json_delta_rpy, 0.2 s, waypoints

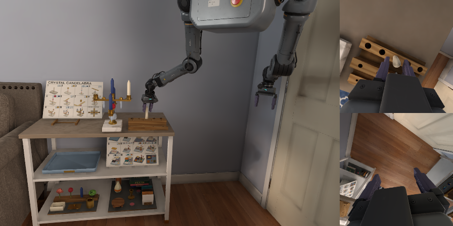R 533 -33 948, 0 0 -100, 0 -100 0, 94. L 198 687 840, 15 31 -94, 91 -42 0, 38. Base. Camera -938 -453 1225, 75 61 -24, 64 -77 5

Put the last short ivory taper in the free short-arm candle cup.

{"right": {"position": {"x": 0.1, "y": 0.0, "z": 0.0}}, "left": {"position": {"x": 2.4, "y": 4.3, "z": -13.4}, "rotation": {"roll": 0.1, "pitch": 0.0, "yaw": 0.0}}, "base": {"forward": -0.1, "left": 0.1, "turn_left": 0.0}}
